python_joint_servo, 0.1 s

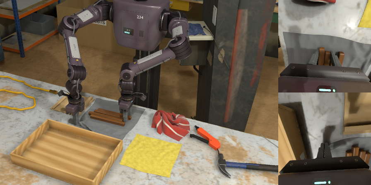R joints 91 13 -127 61 -57 17 54, 584 -135 27, 0 0 -100, -100 0 0, 2. L joints 89 23 -119 97 -61 -4 74, 434 90 19, 0 1 -100, 100 2 0, 39. Torso joints 759. Base. Camera 1833 669 1114, -80 -29 -53, -37 93 3
right.servo_j([1.582, 0.224, -2.209, 1.071, -0.997, 0.293, 0.935])
right.gripper.move(0.002)
left.servo_j([1.555, 0.395, -2.082, 1.686, -1.063, -0.074, 1.299])
left.gripper.move(0.039)
torso.move(0.759)
base.move(0.000, 0.000, 0.000)

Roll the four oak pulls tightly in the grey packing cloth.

right.servo_j([1.583, 0.224, -2.209, 1.072, -0.997, 0.293, 0.935])
right.gripper.move(0.003)
left.servo_j([1.562, 0.400, -2.077, 1.694, -1.071, -0.070, 1.302])
left.gripper.move(0.031)
